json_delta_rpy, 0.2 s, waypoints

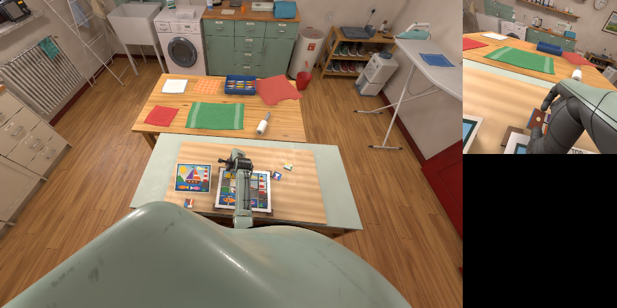R 456 457 57, -17 30 -94, 86 51 0, 24, tips 23 26 129, 23 85 131, 8 54 76, -13 51 67. Base. Head 46 55. Camera 80 52 952, 39 41 -82, 72 -69 0

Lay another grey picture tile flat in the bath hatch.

{"arm": {"position": {"x": -6.7, "y": -19.4, "z": 0.4}, "rotation": {"roll": 0.0, "pitch": 0.0, "yaw": 11.1}, "grip": 0.07, "thumb": {"thumb_x": 0.6, "thumb_y": 10.5, "thumb_z": -3.3}, "index": {"index_x": 1.6, "index_y": -10.3, "index_z": -4.0}, "middle": {"middle_x": 0.0, "middle_y": -0.5, "middle_z": 0.7}, "ring": {"ring_x": 0.0, "ring_y": 0.1, "ring_z": -0.2}}, "base": {"forward": -0.3, "left": 0.0, "turn_left": 0.0}, "head": {"pan": -0.1, "tilt": 0.0}}
